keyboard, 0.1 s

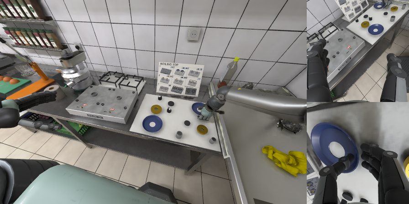R 367 617 475, 9 94 33, -22 34 -91, 14, tips 0 -17 145, 23 15 147, 0 15 147, -23 15 147. L -398 314 264, 64 51 58, 50 30 -82, 126, tips 0 76 145, 23 -74 147, 0 -74 147, -23 -74 147. Base. Head 16 45. Camera 1474, 0 71 70, 100 0 0

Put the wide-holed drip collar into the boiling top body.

-
